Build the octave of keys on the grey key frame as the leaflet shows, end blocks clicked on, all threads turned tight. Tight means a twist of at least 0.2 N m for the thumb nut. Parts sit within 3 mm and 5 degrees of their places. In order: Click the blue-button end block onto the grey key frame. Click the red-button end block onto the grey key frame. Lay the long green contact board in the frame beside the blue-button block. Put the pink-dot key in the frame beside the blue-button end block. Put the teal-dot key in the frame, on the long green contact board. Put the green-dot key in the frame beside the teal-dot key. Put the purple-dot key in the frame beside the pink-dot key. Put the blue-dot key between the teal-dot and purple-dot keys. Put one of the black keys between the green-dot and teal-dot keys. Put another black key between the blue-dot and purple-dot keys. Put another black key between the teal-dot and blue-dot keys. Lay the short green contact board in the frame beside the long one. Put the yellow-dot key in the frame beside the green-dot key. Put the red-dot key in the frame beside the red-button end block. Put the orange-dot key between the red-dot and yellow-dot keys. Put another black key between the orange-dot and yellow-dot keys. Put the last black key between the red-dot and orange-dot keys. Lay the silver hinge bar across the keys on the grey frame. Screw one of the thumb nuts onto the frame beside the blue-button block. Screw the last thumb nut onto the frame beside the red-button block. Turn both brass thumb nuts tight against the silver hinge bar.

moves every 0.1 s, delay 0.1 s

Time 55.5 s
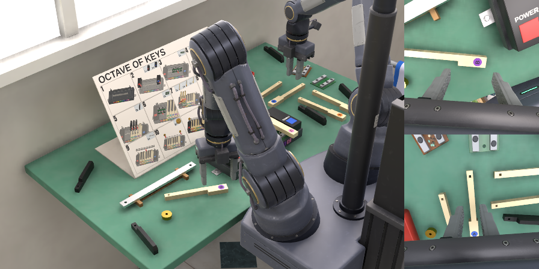C536 R573766694500600500571500430025e607659642 L511771569500600500597500525068e511648523

L501524498
L501517499500501500500
L501509499
L500503499
hold
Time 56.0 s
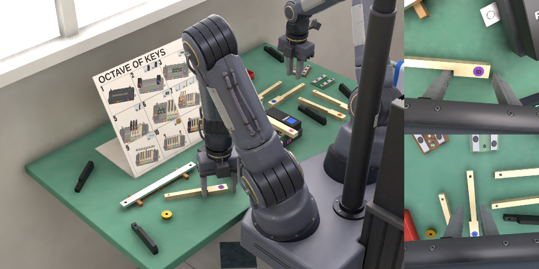C536 R573766694500600500571500430025e607659642 L511781569500600499597500524068e507651536

hold
L500500499501500500475
R500499499
L501499499500500500500
L501499500
hold
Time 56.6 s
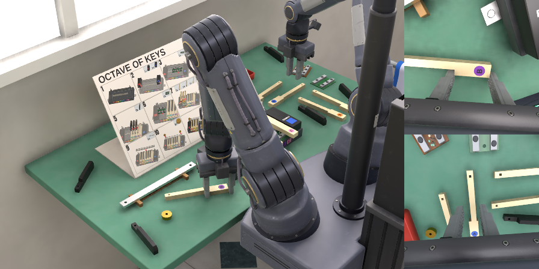C536 R573766694500600500571500430025e607659642 L511781569500600500597500524054e507651536

hold
L500498499
L500489499
L501477500
L505465504500503500500
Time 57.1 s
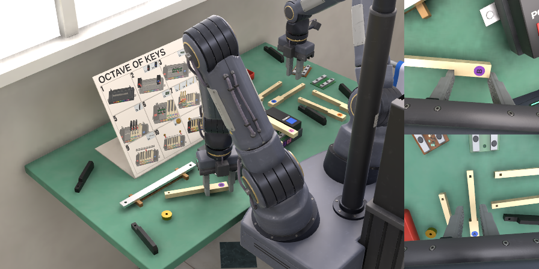C536 R573766694500600500571500430025e607659642 L511776569500600500597500524054e508649530

L511460511500508500500
L523462525500516500500
L534468537500524500500
L542477545500528501500
L546482549500530500500
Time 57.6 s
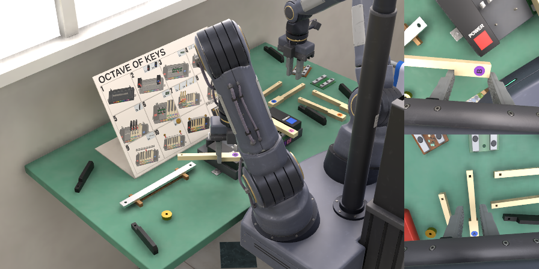C536 R573766694500600500571500430025e607659642 L522759581499600500600501498054e513647523

L546489548500530500500
L545493548501529500500
L546495548501529499500
L544497546500528499500
L536505538500524499500
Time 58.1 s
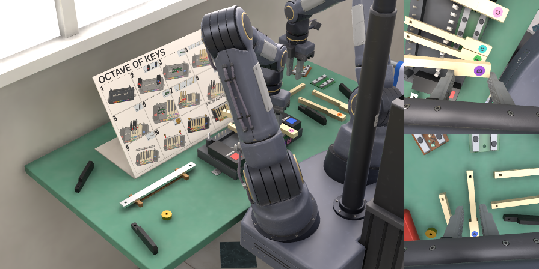C536 R573766694500600500571500430025e607659642 L548755609499600500582500443054e517652553

L527514528500518500500
L515519516501510500500
L506518506501504500500
L501511500
hold
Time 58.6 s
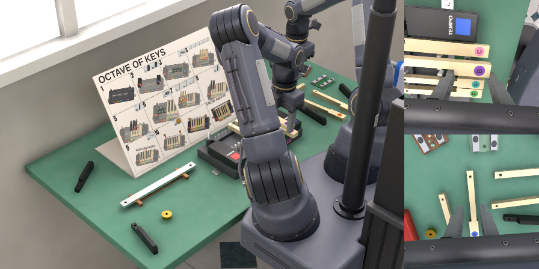C536 R573766694500600500571500430025e607659642 L556762618499600500571500429054e520658565

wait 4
L499500498
hold
hold
hold
R500509498 L499506498500501500500
